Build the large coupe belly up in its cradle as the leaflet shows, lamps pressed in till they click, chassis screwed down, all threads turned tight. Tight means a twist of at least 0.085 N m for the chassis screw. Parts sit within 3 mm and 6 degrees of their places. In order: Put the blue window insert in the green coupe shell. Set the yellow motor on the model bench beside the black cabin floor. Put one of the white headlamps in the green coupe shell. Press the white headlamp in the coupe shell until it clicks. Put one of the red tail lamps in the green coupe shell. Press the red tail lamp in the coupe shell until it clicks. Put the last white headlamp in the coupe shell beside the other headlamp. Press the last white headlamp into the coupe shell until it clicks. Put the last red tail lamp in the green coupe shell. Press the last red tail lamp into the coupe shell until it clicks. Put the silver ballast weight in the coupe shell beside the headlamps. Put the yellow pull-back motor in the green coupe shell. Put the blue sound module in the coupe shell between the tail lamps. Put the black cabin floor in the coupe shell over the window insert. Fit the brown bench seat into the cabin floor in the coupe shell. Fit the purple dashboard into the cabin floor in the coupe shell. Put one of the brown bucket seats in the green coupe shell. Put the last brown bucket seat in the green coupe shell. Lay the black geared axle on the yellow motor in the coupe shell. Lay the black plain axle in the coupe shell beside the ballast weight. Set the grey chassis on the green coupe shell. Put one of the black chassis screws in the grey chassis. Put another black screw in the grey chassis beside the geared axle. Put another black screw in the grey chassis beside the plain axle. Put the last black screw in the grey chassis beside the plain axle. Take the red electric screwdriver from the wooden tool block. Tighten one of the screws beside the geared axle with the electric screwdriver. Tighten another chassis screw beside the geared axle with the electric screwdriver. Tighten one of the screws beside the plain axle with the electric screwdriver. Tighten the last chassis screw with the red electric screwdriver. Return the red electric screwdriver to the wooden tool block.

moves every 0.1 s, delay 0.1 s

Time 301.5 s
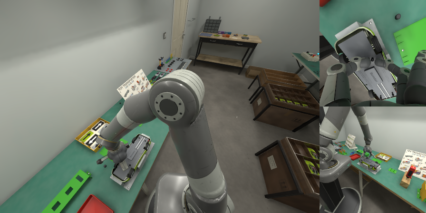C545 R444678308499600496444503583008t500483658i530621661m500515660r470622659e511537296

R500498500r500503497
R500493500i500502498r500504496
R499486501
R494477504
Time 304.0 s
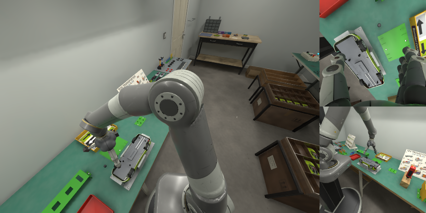C545 R431661316499600496444503583152t500407676i530591678m500590678r470591678e511537295

R501471499
R501462499
R500457500
R500455501500500499500
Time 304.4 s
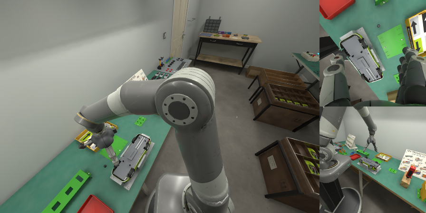C545 R432647316499600497444502583152t500407676i530591678m500590678r470591678e517533289

R499455501
R501457502t500506500i500494500m500494500r500493500
R506461509499502499500t500512500i500488500m500488500r500487500
R513468520500506499500t500511500i500489500m500488500r500488500
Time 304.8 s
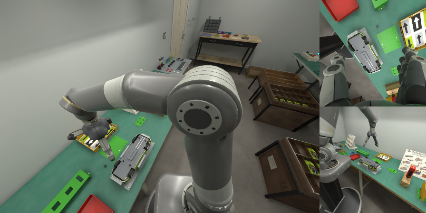C545 R432627317499600497444502583152t500411677i530586679m500586678r470586678e521530284

R522480535500510499500t500509500i500490500m500489500r500488500
R529490547500513500500t500508500i500489500m500489500r500488500
R533496554500514500500i500490500m500489500r500488500
R534499555500515499500t500506499i500490499m500489500r500488500
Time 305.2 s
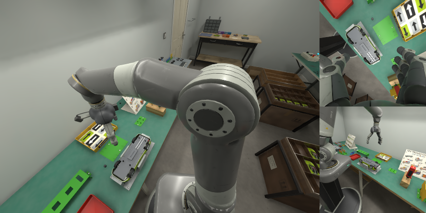C545 R442619334499600497459502591124t500423677i530571679m500570678r470570678e525529285

R535500555500515499500t500507499i500490500m500489500r500488500
R535500556501515499500t500508499i500489500m500489500r500488500
R535500555501515499500t500509500i500488500m500488500r500488500
R534500555501515500500t500510500i500489500m500488500r500488500e506508524
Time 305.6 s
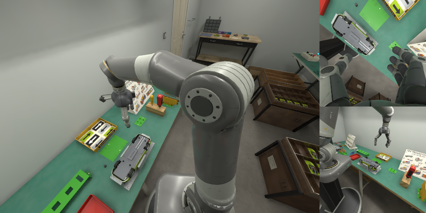C545 R458619359499600497481503598102t500431676i530559678m500557678r470555678e527532293

R535500555501515500500t500510500i500488500m500488500r500488500
R536500555501515499500t500511500i500488500m500488500r500488500
R534500555501515499500t500511500i500488500m500495500r500495500
R533501555501515499500t500511500i500495500m500495500r500496500
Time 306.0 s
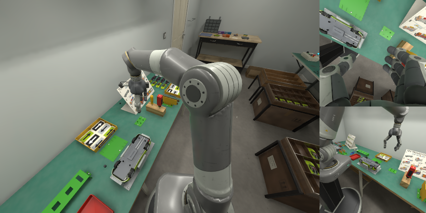C545 R473619383499600498505502600077t500442676i530544678m500542678r470541678e528537305

R535501555501515499500t500511500i500495500m500496500
R535500555501515500500t500512500r500498500
R534501554501515500500t500501500i500498500r500498500
R533506553501514499500t500508499i500494499m500494499r500494499
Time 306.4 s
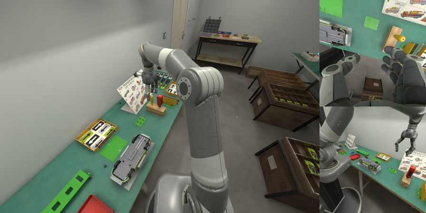C545 R488619408499600498528502596060t500455676i530538678m500538678r470538678e529548321

R529517547501512499500t500505500i500499500m500499500r500499500
R524527538501510500500t500508498i500497499m500497499r500497499
R515535525501507500500t500502500i500502500m500502500r500502500
R507536513501504500500
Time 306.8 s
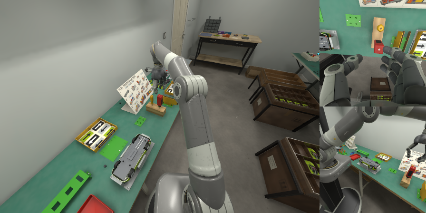C545 R501628427500600498545502590051t500461675i530535678m500535678r470535678e529563334

R502528505
R500517500
hold
hold
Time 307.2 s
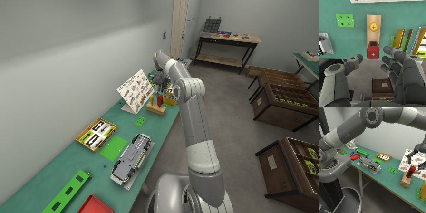C545 R502639429500600499547501588054t500460676i530537678m500537678r470537678e530564335

hold
R500500500
hold
hold
R499509500
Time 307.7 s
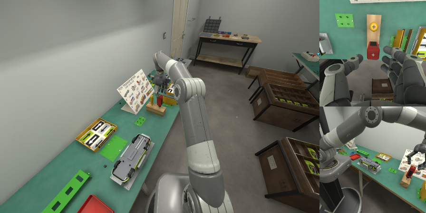C545 R502638429500600499546501589054t500460676i530537678m500537678r470537678e530563335

R498520500500499500500
R498533500
R499541500501499500500e505506505
R500542500e506507506
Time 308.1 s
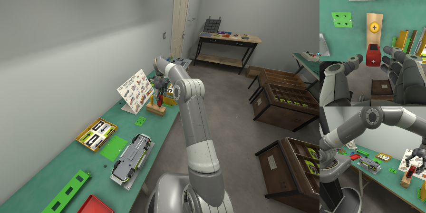C545 R501652429500600499545501589054t500460676i530537678m500537678r470537678e531566337

R501537500
R500525500
R500514499
hold
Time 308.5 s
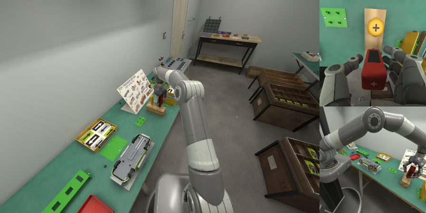C545 R501664429500600500545501589054t500460676i530537678m500537678r470537678e531569339

R501501500
hold
Rt500504500i500496500m500496500r500497500
Rt500505500m500495500r500496500
Rt500505500i500495500r500496500
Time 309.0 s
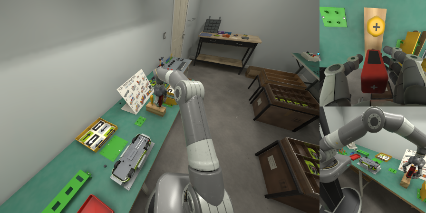C545 R501664429500600500545500589052t500461676i530536678m500537678r470536678e531569339

Rt500505500i500496500m500495500r500496500
Rt500505500i500496500m500496500r500496500
Rt500505500i500496500m500496500r500496500
Rt500501500i500496500m500500501r500496500
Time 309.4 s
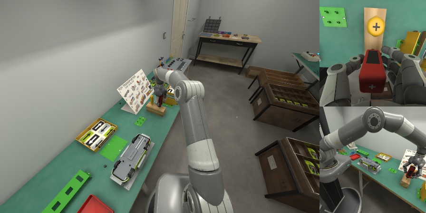C545 R501664429500600500545500589040t500467676i530530678m500531678r470531678e531569339

Rt500499500i500496500r500496500
Ri500496501r500496501
Ri500496500m500499499r500496500
Ri500495500r500495500
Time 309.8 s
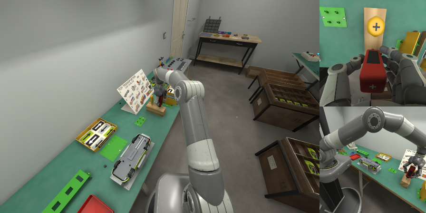C545 R501664429500600500545500589041t500467676i530526678m500531679r470526678e531569339

Ri500495500r500495500
Ri500495500r500495500
Ri500495500r500495500
Ri500495500r500495500
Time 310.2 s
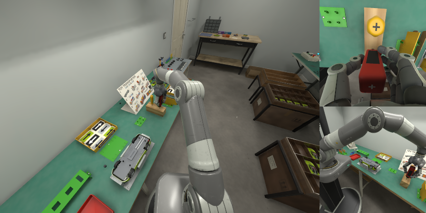C545 R501664429500600500545500589041t500466676i530520678m500531678r470521678e531569339

Ri500494500r500494500
Ri500494500r500494500
Ri500494499r500493499
Ri500494499r500492499
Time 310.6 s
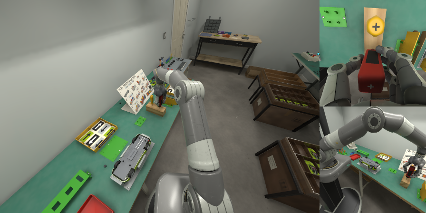C545 R501664429500600500545500589041t500466676i530515679m500531678r470518679e531569339

Ri500494499r500492499
Ri500494500r500493499
Ri500499500r500498499
Rt500511497i500495497m500495499r500494497
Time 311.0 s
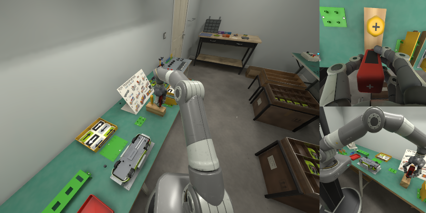C545 R501664429500600500545500589042t500465676i530510679m500531678r470512679e531569339

Rt500521494i500491495m500490498r500489495
Rt500528490i500487494m500487497r500486494
R500499500t500525491m500486496
Rt500523491i500492497m500479494r500492497
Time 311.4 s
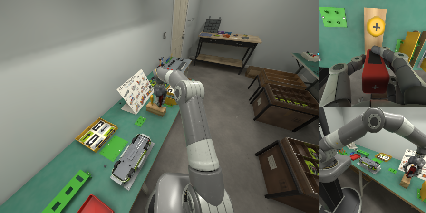C545 R501664429500600500545500589036t500473675i530504675m500532678r470504675e531569339

Ri500493498m500478493
Rr500494498
Ri500494498
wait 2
R501498500
hold
R500498500
Rt500523491i500495498m500477493r500495498
hold
R500495500
R500488500
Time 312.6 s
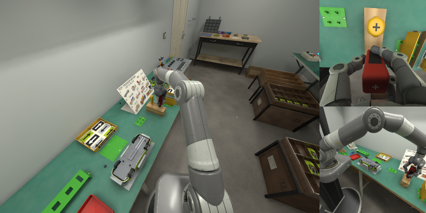C545 R501664429500600500545500589036t500472675i530503676m500531678r470504676e531569339

R500478500
R501467499r500496499
R499460496
R496456491
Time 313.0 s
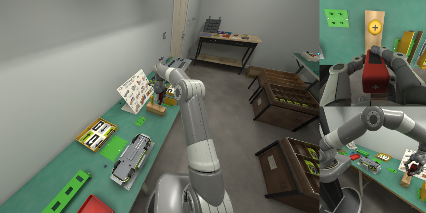C545 R501653429500600500545500589036t500473675i530503676m500531678r470504676e531564336

R490463479
R483473464
R477483452
R474491444
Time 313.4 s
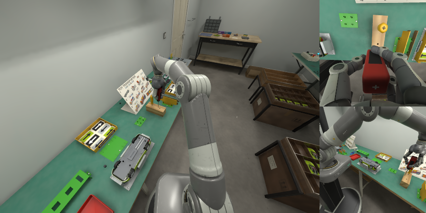C545 R496639417499600500545500589036t500473675i530503676m500531678r470504676e530551324

R473496441i500496499m500476492
R473498441
R473498441
R473498441
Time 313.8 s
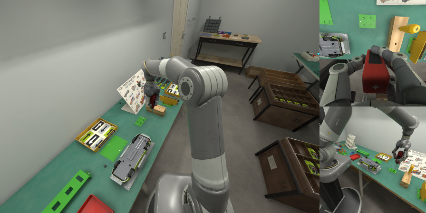C545 R484638391500600501545500589035t500473675i530504676m500531678r470504676e529538306

R473498442
R472498442
R474498443499500499500
R475498445
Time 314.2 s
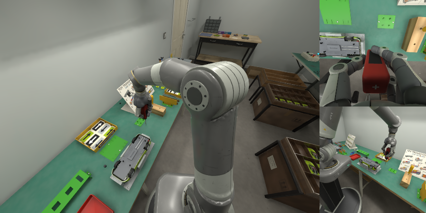C545 R471638365500600501545500589035t500473675i530504676m500531678r470504676e528531291

R479499455r500497499
R486499469
R493499483
hold
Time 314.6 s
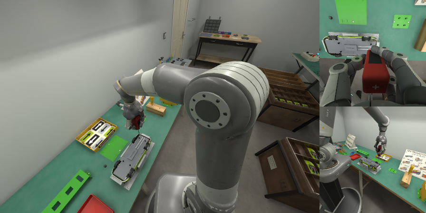C545 R463638348501600500545499589035t500473675i530504676m500531678r470504676e528529284

hold
R500499501
hold
hold
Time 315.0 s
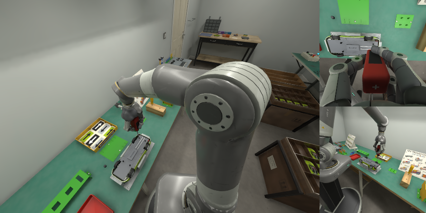C545 R463638347501600500545500589035t500473675i530504676m500531678r470504676e528529284

hold
Ri500497499m500475491r500498500
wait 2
R500502500501500499500
R500506500
R500507499501500499500
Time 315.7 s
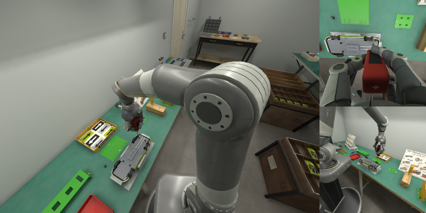C545 R463639347501600500545499589035t500473675i530504676m500531678r470505677e527529285

R501505500501500499500
R501502500
hold
hold
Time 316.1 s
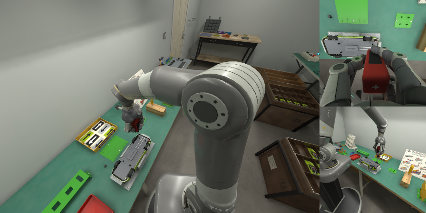C545 R463641347502600501545498589035t500473675i530504676m500531678r470505677e527529285

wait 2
R500501499
R500503499i500498500m500474490
R500503500
R501503501
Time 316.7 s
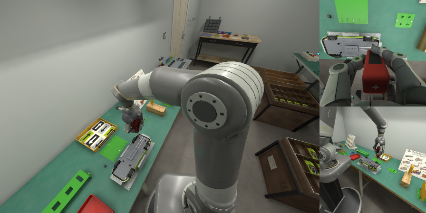C545 R463642347502600501545498589035t500473675i530504677m500531678r470505677e526529286

R501504500
R501505500
hold
R501506500
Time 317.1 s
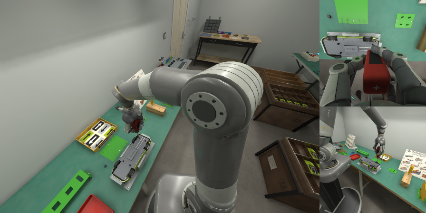C545 R463642347502600501545498589035t500473674i530504677m500532678r470505677e526529286

hold
R501506500
hold
hold
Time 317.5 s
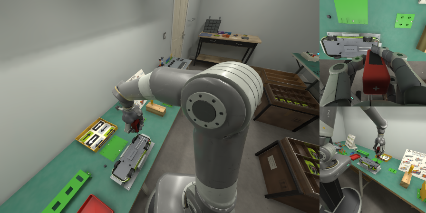C545 R463642348502600502545498589035t500473674i530504677m500532677r470505677e526529286

R501506499
R500506500
hold
hold
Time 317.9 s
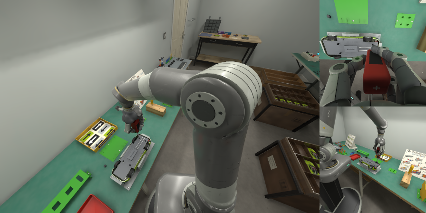C545 R463643347502600501545498589035t500473674i530504677m500532677r470505677e526530286

hold
R501505500
R501505500
R501506500
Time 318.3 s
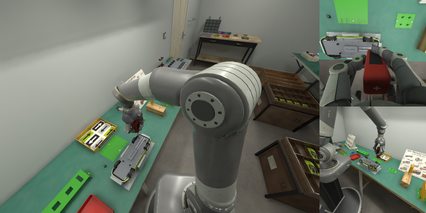C545 R463643348502600501545498589035t500473674i530504677m500532677r470505677e526530287

hold
R501505500
hold
R501506500
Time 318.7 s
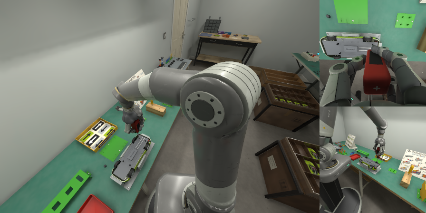C545 R463644348502600501545498589035t500473674i530504677m500532677r470505677e526530287

hold
hold
hold
hold
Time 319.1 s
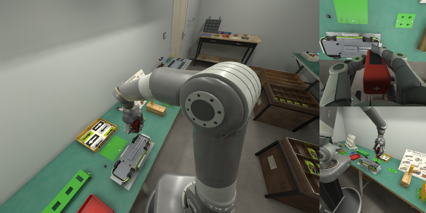C545 R463644348502600501545498589035t500473674i530504677m500532677r470505677e526530287

hold
R501505500
R501506500
hold
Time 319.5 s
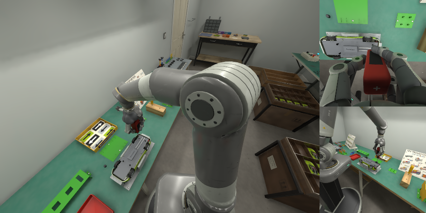C545 R463644348502600501545498589035t500473674i530504677m500532677r470505677e526530287

hold
hold
Rt500521492m500473490
R500505500
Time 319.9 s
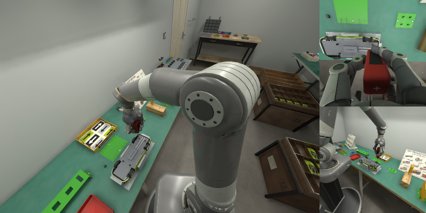C545 R463644347502600501545498589035t500473674i530504677m500532677r470505677e526530287

R500506500
hold
hold
R501505500
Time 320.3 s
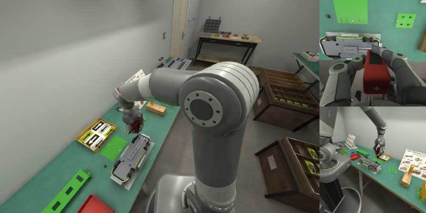C545 R463645348502600501545498589035t500473674i530504677m500532677r470505677e526530287

hold
hold
hold
R501505500
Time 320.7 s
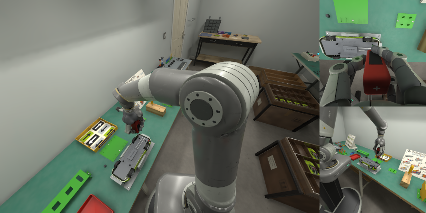C545 R463645347502600501544498590035t500473674i530504677m500532677r470505677e526530287

hold
R501506500
hold
hold
R501505500500500499500
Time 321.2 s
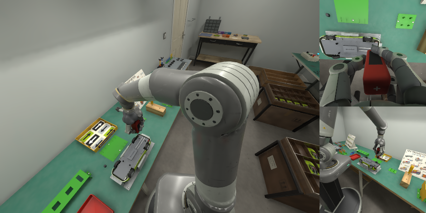C545 R463645348502600502543498590035t500474674i530504677m500532677r470505677e526530287

R501504500500497499500
R501504500500496500500
R501503500500497500500
R501500500500498499500
